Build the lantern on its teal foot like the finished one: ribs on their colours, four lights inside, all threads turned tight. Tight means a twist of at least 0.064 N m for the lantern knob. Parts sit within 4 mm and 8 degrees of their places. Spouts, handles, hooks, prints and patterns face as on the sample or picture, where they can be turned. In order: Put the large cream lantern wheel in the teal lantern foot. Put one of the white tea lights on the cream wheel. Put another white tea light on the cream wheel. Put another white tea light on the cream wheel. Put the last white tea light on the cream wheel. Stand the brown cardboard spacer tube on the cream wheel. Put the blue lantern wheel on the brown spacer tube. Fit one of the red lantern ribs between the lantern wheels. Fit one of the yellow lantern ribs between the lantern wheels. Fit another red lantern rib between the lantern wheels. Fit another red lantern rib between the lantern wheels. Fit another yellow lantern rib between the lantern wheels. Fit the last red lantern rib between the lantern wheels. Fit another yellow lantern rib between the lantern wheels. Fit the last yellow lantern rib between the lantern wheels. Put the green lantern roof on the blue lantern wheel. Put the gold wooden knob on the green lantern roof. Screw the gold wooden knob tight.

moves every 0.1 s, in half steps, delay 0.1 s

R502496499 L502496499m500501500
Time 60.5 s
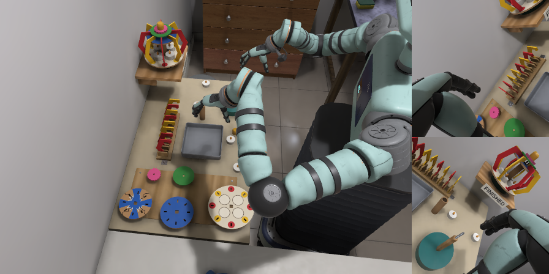C554 R546705479500600500405500531081t513490603i518589604m503590605e615704510 L504684401500600500595500469081t513510603i518411604m503410605e535659321

R499496490t500502501i500499501m500499500 L505498490t500498501i500502501
R497494474498498501500t500506502i500496501m500498500 L509498474502498499500t500493502i500504501m500502500
R490494449496496501500t500502500i500499500m500499500 L513504451506494498500t500498501i500502501m500501500
R484496421494494502500t500507502i500497501m500496500 L520514426508492498500m500501500
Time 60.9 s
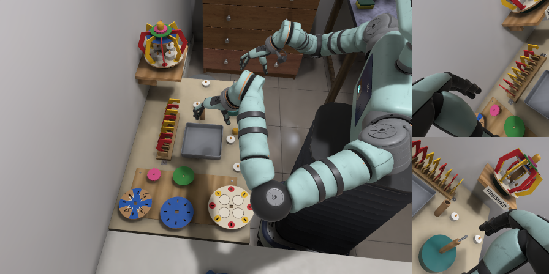C554 R545705475500600499405500530081t513493604i518585606m503588605e614703509 L505684397500600501595500470081t513507604i518414605m503412605e536658319

R478502402492494502500t500499500i500503499m500499500e451512445 L524526410508490498500m500501500
R476510393490492503500e454518434 L527540405508490498500
R476516393491492505500t500496499e460516434 L527550407510490497500
R476522395491492505500 L524558410510488497500
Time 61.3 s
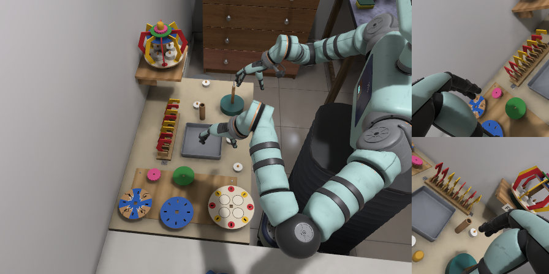C554 R539707453499600493403501525080t512493604i518584606m503587605e604705498 L510692378501600508597501477081t513508604i518413605m504413605e548659300

R477526396490492503500 L524562416508488498500
R475530399490492503500 L523568421508490498500
R476534401490492503500 L522574425510490497500
R476538401490492503500e466480468 L523580429510488497500
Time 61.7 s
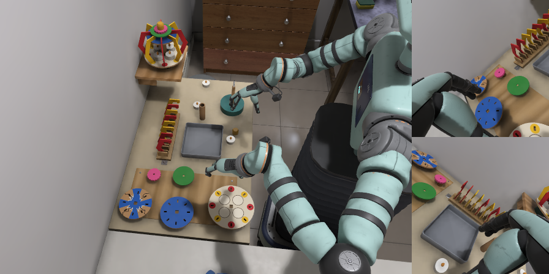C554 R533714430498599487402500519081t513492604i518584606m503587605e596707485 L515707359502599515599500485081t513508604i518413605m504413605e567656283

R478542402490492503500e454460486 L521584434508488500500
R477546407490492503500e460468476 L518588439508490500500
R476552409488492501500e475488455 L518592445510490499500
R479556410488492501500e484498444 L516594454510488499500
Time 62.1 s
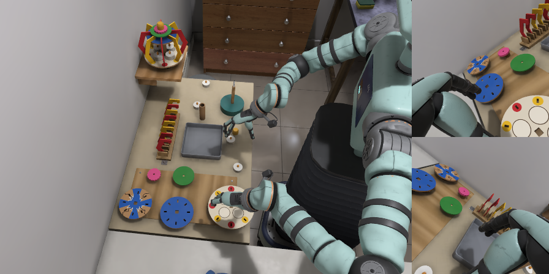C554 R528724407498598481401500513081t513492604i518584606m503587605e588702477 L518727345501597523600500493081t513508604i518413605m504413605e579654277

R480562414490492503500e490500445 L514594461508488500500
R480570423490492503500e494500443 L512592470508490500500
R483574432488492501500e496496449 L509574481506492500500
R488578443490492501500e486482458 L505550490502494501500
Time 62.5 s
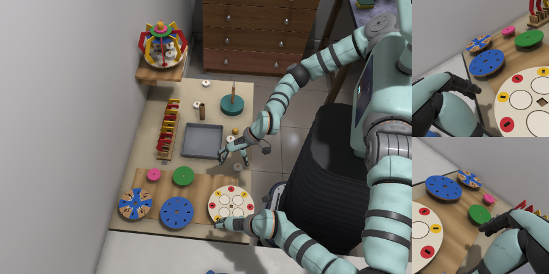C554 R523739388499597475400501507081t513492604i518584606m503587605e585701464 L521748337500595530600499501081t513508604i518413605m504413605e586668276

R491568461492494502500e479474471 L503526497
R492548479492496502500e482478480 L502508501500498500500
R498526492e490486488 L502498501
hold
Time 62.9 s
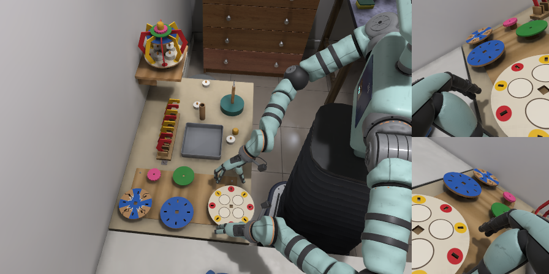C554 R521752380499595469400500503081t513492604i518584606m503587605e582697457 L521753336499595531600500504081t513508604i518413605m504413605e589675277

hold
hold
R501498502
R501498502
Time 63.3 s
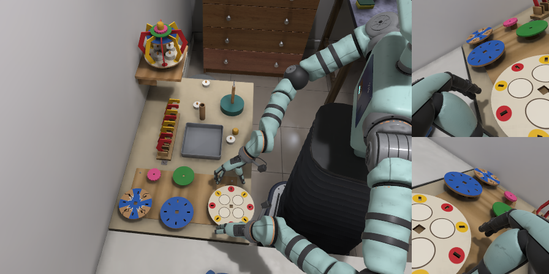C554 R521753380499595469400500503081t513492604i518584606m503587605e582697457 L521753336499595531600500504081t513508604i518413605m504413605e589675277

L502496501
L503492503
hold
hold
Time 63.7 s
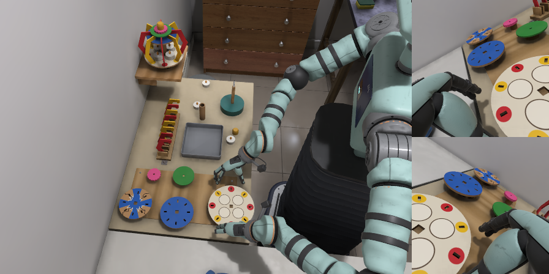C554 R521753380499595469400500503081t513492604i518584606m503587605e582697457 L521753336499595531600500504081t513508604i518413605m504413605e589674276

R502498501 L502498501
R502506501 L502506501
R504516501e496494495 L502516501
R505524503e491488492 L502526501
R503528503e493488490 L502530501
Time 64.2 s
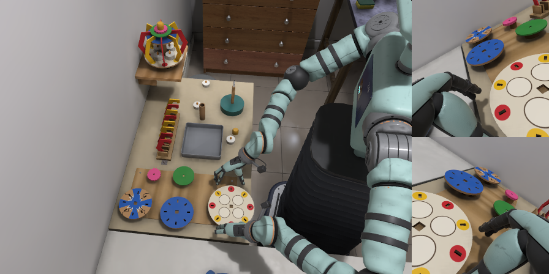C554 R521755380499595469400500503081t513492604i518584606m503587605e581696456 L521755336499595531600500504081t513508604i518413605m504413605e589676277

R502518499e494490487 L503520503
R503506495e494490485 L503508510
R504500491 L504500513
R502498487 L504496515
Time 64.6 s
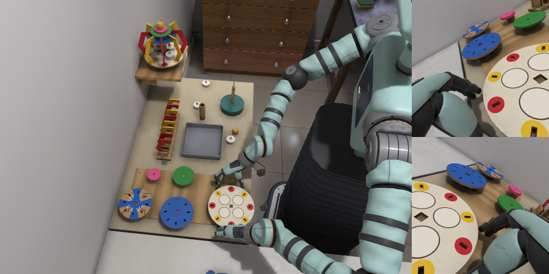C554 R521760380499595469400500503081t513492604i518584606m503587605e580694454 L521760337499595531600500504081t513508604i518413605m504413605e590681279

R503496489 L502496514
R504496491 L501496510
Ri501503499 Lt501500500
hold
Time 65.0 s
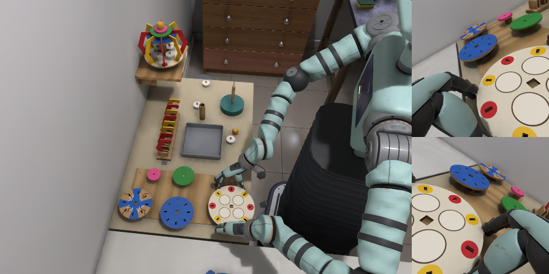C554 R521760377499595469400500503081t511492604i517585606m503587605e580694452 L521760340499595530600500504081t511509604i517413605m504413605e589683279

Rt503500500i502503499
Ri502503499 Lt503499500
Ri502503499 L503496503t504499501
R504492499t503501501i502503499 L503492503i502501500
R504488499t504501501i502503499 L502488506
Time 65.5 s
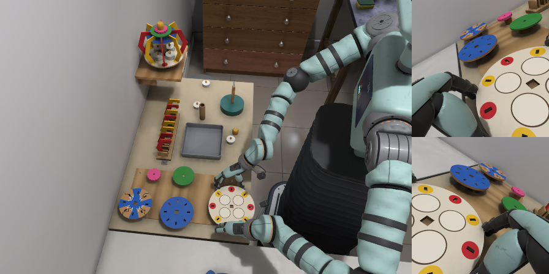C554 R521760377499595469400500503081t511491603i517586605m503587605e580694452 L521760340499595530600500504081t511509603i517413605m504413605e589683279

R503478503 L503478510t504498501
R503466512 L504466515t505498501i501501501
R503452526500498500500t505501501e478472540 L504452530i501503501
R504442543e475464557 L506442548502498499500t505498501i501502501
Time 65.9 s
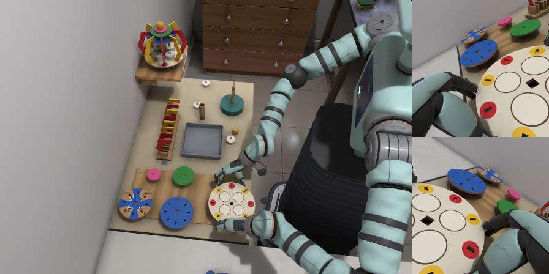C554 R521756378499595469400500503081t511491604i518588605m503587605e579693455 L521756341499595530600500504081t511509604i518412604m504413605e589681279

R503438562500496500500t505502501e482466576 L507438567500496500500
R502438574t506502501e489468586 L509438581500496500500t505497501
R505442584499496498500i501501499e497466590 L509442591500496500500
R505448590499496498500t506502501i501500499e506464592 L511448597502496499500t506498501i502503501
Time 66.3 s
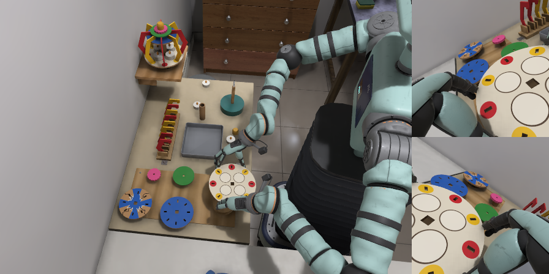C554 R521743394499595469400500501081t512491604i518588605m503587605e575685471 L522743356498595530600500506081t512509604i518412605m503413605e584682281

R506454594500496500500e513462590 L510452601t506498501
R507460596500496500500e519462588 L511458603500496500500i501503501
R505462598499496498500t506503501i501501499e526462584 L511462605t506497501i501503501
R505466598499496498500i501501499e531460580 L511466605500496500500
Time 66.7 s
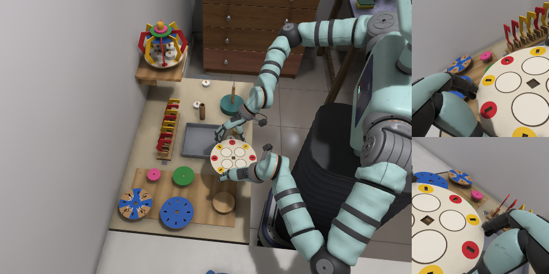C554 R522734415501595469400500497081t512491604i518587605m503587605e578677492 L524734377497595530600500509081t512509604i518412605m504413605e575695293

R505468598498496501500i501501499e537458577 L511468605
R506470600500496500500t506504501i501501499 L512470607502496501500t505496501
R506472600500496500500i501502498 L510472609502496501500i501504501
R508474600i501502498 L510474607500496500500
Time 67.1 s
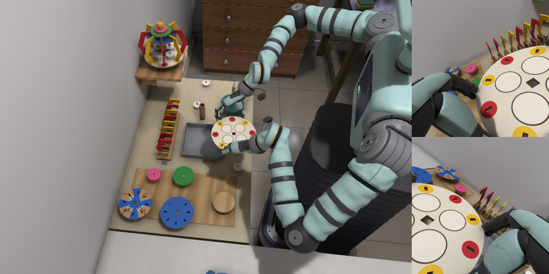C554 R522728437501595470400500494081t513491604i518587605m503587605e586669509 L526728399496595531599500512081t513509604i518412605m504413605e565708315

R506476600499498498500i501503498 L512476607500496500500
R506480600499496498500i501503498 L512478609500496500500i500503501e487512622
R506482600500496500500t506504502i501503498 L512480609500496500500e488500618
R506482600500496500500i502503498 L512482607502496501500e492492610
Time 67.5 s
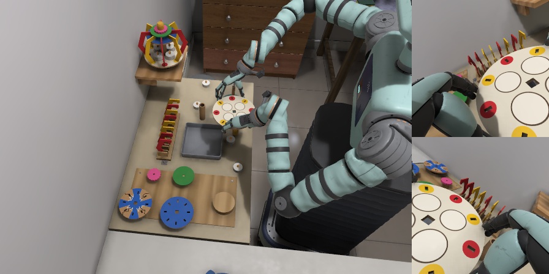C554 R523724460503595469400500491081t513491604i518588604m503587605e597660521 L528723422496595530599500515081t512508604i518412605m504413605e561713342

R506484600500496500500i502503498 L510486607502496501500i501504501e495484605
R505486598t506504501i502503498 L509488605502496499500t506496500e496474601
R503492599500498500500i502502498 L511490605502496499500i501504501e496466595
R504496595500496500500i501502498 L512496601502496501500i501505501e496460588
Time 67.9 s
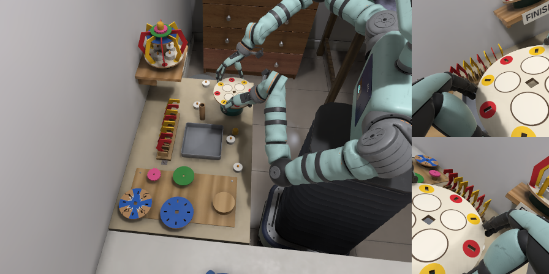C554 R524721483504595469401500489081t513492604i518589604m503587605e606653528 L529721446495595530598499518081t512508603i517412605m504413605e560710365

R504500580i501502498 L510502587t507496501e491456571
R504504563500498500500i501502498 L507504569502498499500i502506502e482452553
R503506539i501502498 L504504543502498499500t506497501e483460534
R503504518t506503500i501502498 L502502522i502507502e487474520
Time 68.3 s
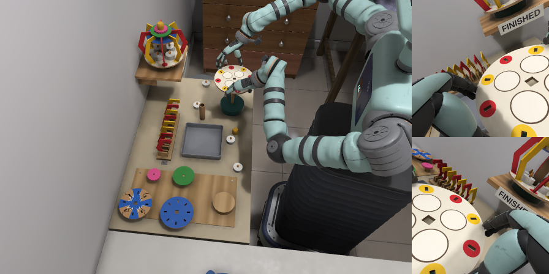C554 R525722500505595469401500486081t512492604i518589604m503587605e613655531 L531723463494595529598500520081t514508603i518413605m504413605e559701381

R503500503t506503500i501502498 L503500510t505497500i501508502e493484510
Ri501502498 Li501508502
Rt507506501i501502498 Li501509502
Ri501502498 Lt506497500i501510502
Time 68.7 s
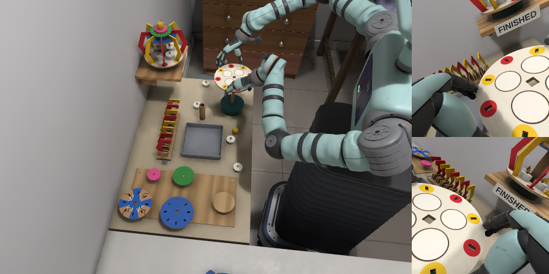C554 R525723502505595469401500486081t513494604i518590604m503587605e613656531 L531723465494595530598500520081t514507603i518414605m504413605e557698383

Ri501502498 Lt505497500i501511502
Ri501502498 Lt504497501i501512503
Rt507503501i501501499 Lt503497501i500513503
Ri501501499
Ri501501499 Lt502495501i501510502
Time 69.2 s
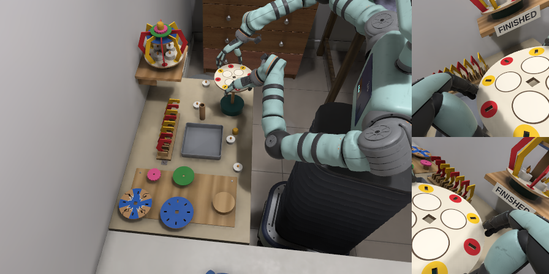C554 R525723502505595469401500486081t512495604i518590604m503587605e613656531 L531723465494595530598500520081t515509603i517416606m504413605e557698383

Rt508503501i501502498
Ri501502498 Lt502495501
Ri501502498 Li502508501
R502498491501502502500i501502498 L501498498501502502500
R503500489501504504500i501503498 L501502496501504504500
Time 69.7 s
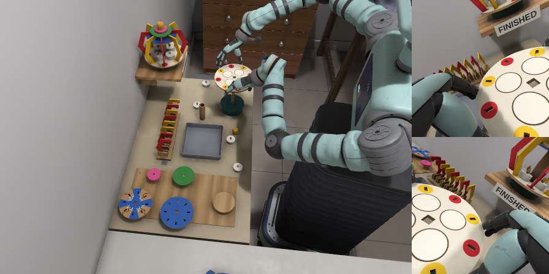C554 R525723502504595469401500486081t513493604i518589604m503587605e613656531 L531723465493595530598500520081t513508603i517416606m504413605e557698383

R505504488499506504500t508504500i501503498 L501506496501504504500i502511502
R505510488499504504500i501503498 L501512496501504502500
R504520491501502502500t508503500i501503498 L501520498i502512503
R502526493t509502500i501503498 L502526499i503513503
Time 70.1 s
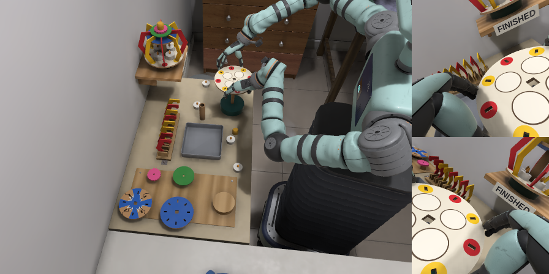C554 R525726501501595469401497488081t513494604i518590604m503587605e614657531 L530726464492595530598503518080t513508603i517416606m504413605e556699381

R500530494500502500500t509503501i501502498 L502530501t502497500i503511502
R500526492i501502498 L502526501
R502516491t508503500i501502498 L504518501i502509501
R502508491t508503500i501503498 L504510501i502508501
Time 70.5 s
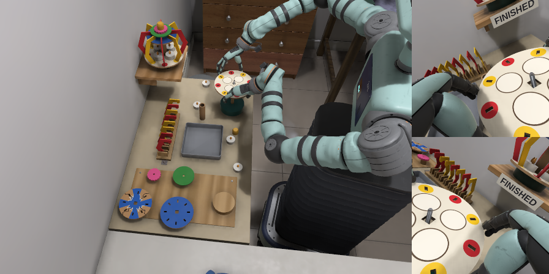C554 R525732501501595469401498489081t513492603i518589604m503587605e614661531 L530732464492595530598503518079t512507603i518417606m504413605e557700380

Ri501503498 Li502509502
Rt509503500i501503498 Li502509502
Rt509502500i501502498
Rt508502500i501502498 Lt504498501
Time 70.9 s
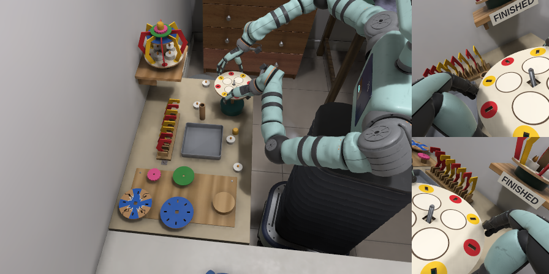C554 R525733501501595470401497489081t514493603i518590604m503587605e613662530 L530733464492595530598503518079t512506603i518416606m504413605e557700380

Ri501502498
Rt507502500i501502498
Ri501502498
Ri501502498
Ri501502498
Rt507502501i501502498
Ri501502498
Ri501502498 Lt504497500
Rt507503501i501503498
Ri501503498 Li502508501
Ri501503498
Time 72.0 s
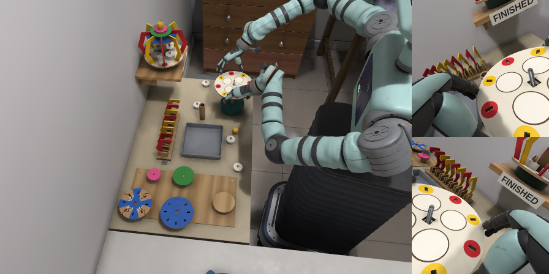C554 R525733501501595470401497489081t513492603i518589604m503587605e613662530 L530733464492595530598502518079t513506603i518417606m504413605e557700380

Rt506504500i501503498 Li502509502
Ri501503498 Li502511502
hold
Ri501502498 Li502510502
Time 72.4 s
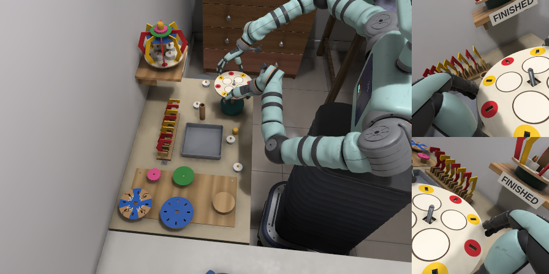C554 R525733501501595470401497489081t512494603i518590604m503587605e613662530 L530733464492595530598503518078t513506603i518417606m504413605e557700380

Ri501502498
Lt503498500
Ri501501499 Li501509501
Rt506502501i501501499
Ri501501499
Rt506502501i501502499 Lt502498500i502510502
hold
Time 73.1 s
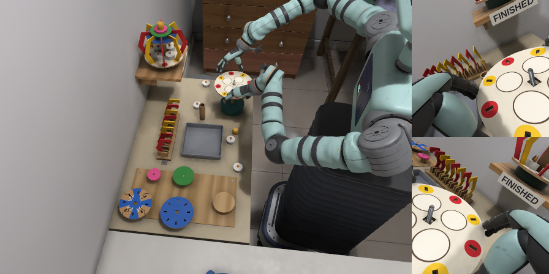C554 R525733501501595470401497489081t511492603i517589604m503587605e613662530 L530733464492595530598503518078t513506603i518418606m504413605e557700380

Ri502502498
Ri502502498
Ri502502498 L504498499501502502500i501508501
R502498491499500502500i502502498
R502498491499500504500i501502498 L504498499501500502500
Ri501502498 L504498499501500502500i502507501
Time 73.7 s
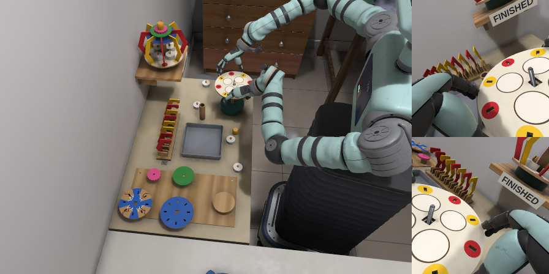C554 R525733501500595469401497489081t511492603i518589604m503587605e614662530 L530733464491595530598504518076t513505603i517420606m504413605e557700380

Ri501503498
R500496492i501503498 L502498499
Ri501503498 Lt503499500
Ri501503498
Ri501503498
Ri500503498
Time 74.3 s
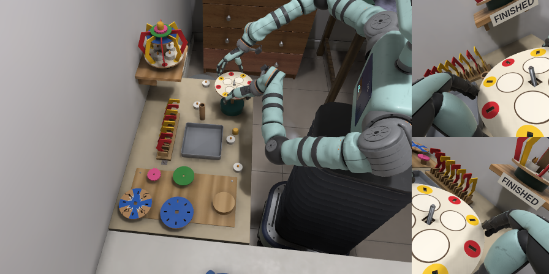C554 R525733501499595469401496489081t511493603i518590604m503587605e614662530 L530734463490595530598505518076t514505603i517420606m504413605e557701379

Ri500502498 Li502506501
Ri500502498
Ri501503498
Ri501503498
Ri501503498
Ri501503498
Ri501503498
hold
Ri500503498 Li503505501
Ri500503498
Ri500503498
Ri501503498 Li502506501
Ri501502498
Ri501502498
Ri501502498
Ri501503498 Li501505501
Ri501503498
Ri501503498
Ri501503498
Ri501503498 Li502505501
Ri501503498
Ri501502498 Li502504501
R502496491501502502500i501502498 L502498501501502502500
R502496491501502504500i501502498 L500498500501502504500
R502496491502504506500i501502498 L499498498503502503500i501503500
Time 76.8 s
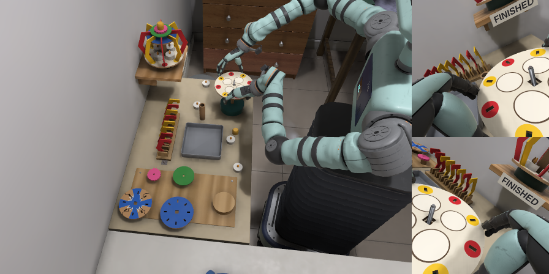C554 R525733501499595470401495489081t511493603i518590604m503587605e614662531 L530734464490595530598505517077t514505603i518418606m504413605e557701379

Ri501502498 L499500498503504503500e489492497
R502496491501502504500i501502498 Li501504501
R500496494i501502498 Li502505501
Ri501502498 L502496501
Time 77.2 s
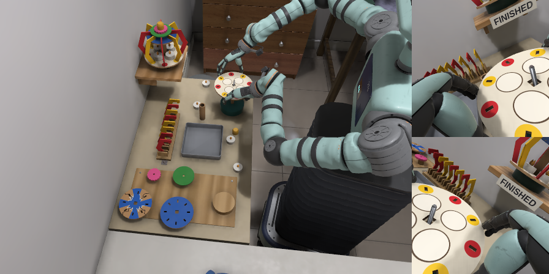C554 R525733501496596471401492490081t511493603i518590604m503587605e614661531 L530734463488594532598508516077t513504603i517418606m504413605e556700378

Ri501502498
Ri501502498 Li502505501
Ri501502498 Li502506501
Ri501502498
Ri501502498
Ri501502498
Ri501502498 Li502506501
Ri501502498 Li502507502
Ri501502498
Ri501502498
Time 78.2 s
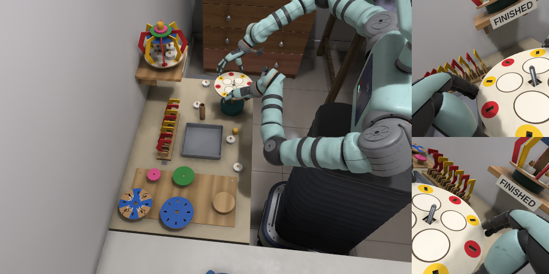C554 R525733501495596471401492490081t511493603i518590604m503587605e614661531 L529734463488594532598507516076t513504603i517419606m504413605e556700378

Ri501502498 Li502505500
Ri501502498 Li502504500
Ri501502498 Li502503500
Ri501502498
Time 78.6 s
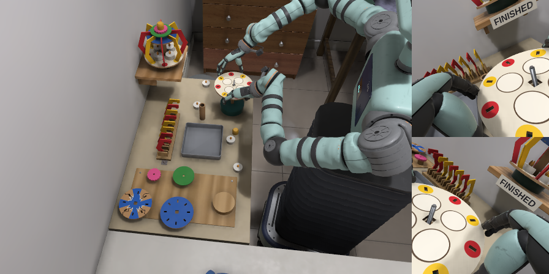C554 R525733501495596471401492490081t511493603i518590604m503587605e614661531 L529734463488594532598507516076t513505603i517419606m504413605e556700378

Ri501502498
Ri501502498 Li502505501
Ri501502498
Ri501502498 Li502506501
Ri501502498
Ri501502498 Li502507501
Ri501502498
Ri501502498
Ri501502498 Li501507501
Ri501502498 Li501508502
Ri501502498
Ri501503498
Ri501503498 Li502508501
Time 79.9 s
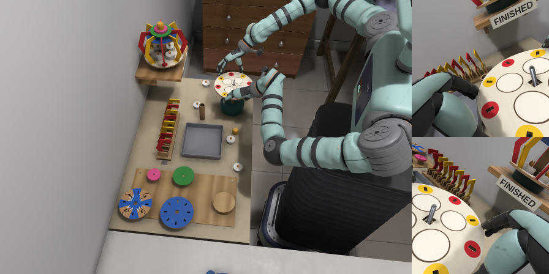C554 R525733501495596471401492490081t511493603i518589604m503587605e614661531 L529734463488594532598507516076t514505603i517420607m504413605e556700378

R500496494500502500500i501503498 L504500501502500501500
R500498494i501502498 L504502501
R502502493502502499500i500502498 L504504501i502505501
R502510493i500502498 L502512501
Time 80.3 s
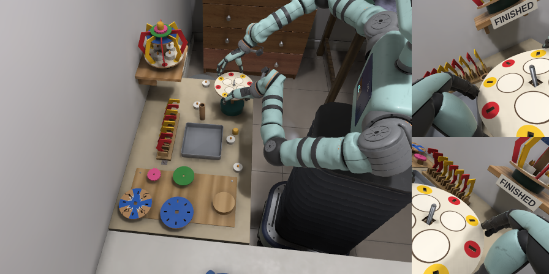C554 R525734501495596471401492490081t511493603i518590604m503587605e614661531 L530735463487594532598508517075t514505603i517421607m504413605e556700378

R500518494i500503498 L502522501
R500534494i501503498 L504534499i502505501
R503548495i501502498 L504546501t498503501
R503552495i501502498 L504552501t497504501i502503500
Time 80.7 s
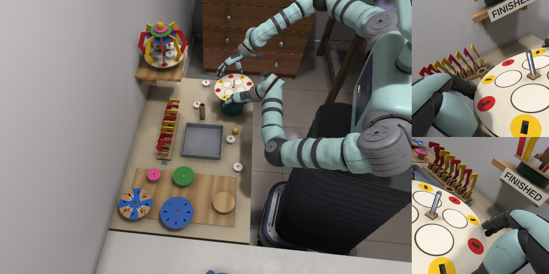C554 R525740501496596472401493491081t514493603i518590604m503587605e613664530 L530741463487594532598508517074t516504603i518422607m504413605e557701378

R501554496t503502500i501502498 L501554498e503502503
R500556494t501502500i501501499 L501554498i501499499e504500505
R503554495i501501499 L499550496i500496499e509502508
R503546497t498500500i501502498 L501542496i499491499
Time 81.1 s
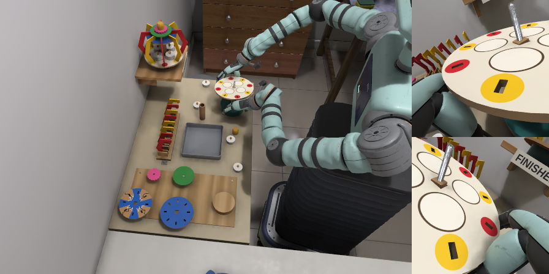C554 R525752501495596471401493491080t517495603i518589604m503587605e612673527 L530754464487594533598508516078t513508604i519424607m504413605e558702379

R503538495t498500500i500500499 L503534497i499491499
R501524496t498500500i500499500 L501522498i499494499
R501510498t497498501i499499500 L501510498
Rt498497501
